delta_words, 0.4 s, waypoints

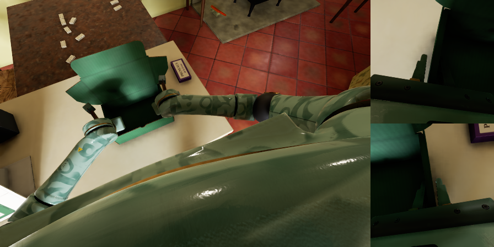R -85 602 353, -17 84 51, 88 -10 46, 18. L -306 602 248, -30 83 47, 90 9 42, 24. Base. Camera 628, 0 92 39, 100 0 0

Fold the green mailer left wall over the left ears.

R right 1 down 8 away 2 tipaway 1 tipleft 1 L left 2 down 14 away 1 tipleft 1 open 5 B500500500
